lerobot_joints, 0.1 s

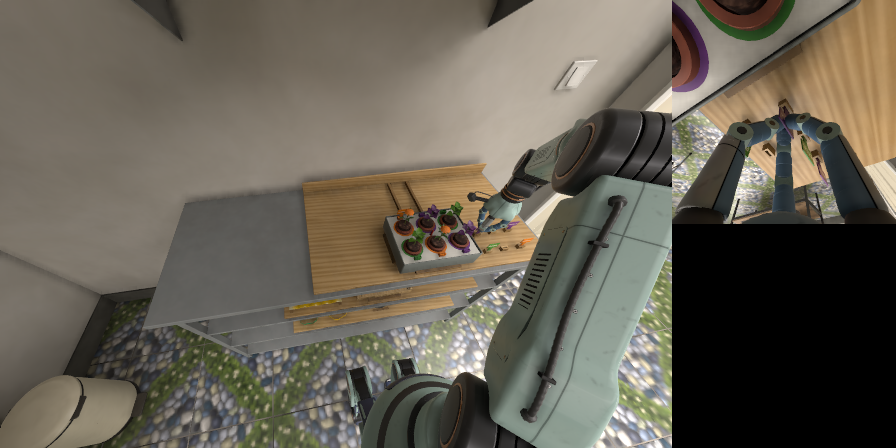R joints 40 38 86 8 50 15, 414 -367 62, 0 0 -100, 50 -87 0, 0, tips 0 -6 146, 8 5 147, -7 4 146. Torso joints 247. Base. Camera 48 198 668, 60 -10 -79, -16 -99 0
{"j1.pos": 40.3, "j2.pos": 37.9, "j3.pos": 85.7, "j4.pos": 7.9, "j5.pos": 49.8, "j6.pos": 15.0, "grip.pos": 0, "thumb_x.pos": 0.0, "thumb_y.pos": -5.9, "thumb_z.pos": 146.4, "index_x.pos": 7.7, "index_y.pos": 5.5, "index_z.pos": 147.3, "middle_x.pos": -6.7, "middle_y.pos": 3.7, "middle_z.pos": 146.4, "t1.pos": 247.2, "forward.pos": 0.0, "left.pos": 0.0, "turn_left.pos": 0.0}

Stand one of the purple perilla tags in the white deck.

{"j1.pos": 40.3, "j2.pos": 37.6, "j3.pos": 85.6, "j4.pos": 7.9, "j5.pos": 50.1, "j6.pos": 15.1, "grip.pos": 0, "thumb_x.pos": 0.0, "thumb_y.pos": 5.2, "thumb_z.pos": 140.6, "index_x.pos": -7.3, "index_y.pos": -5.5, "index_z.pos": 137.3, "middle_x.pos": 6.7, "middle_y.pos": -3.4, "middle_z.pos": 137.8, "t1.pos": 247.2, "forward.pos": 0.0, "left.pos": -0.1, "turn_left.pos": 0.0}
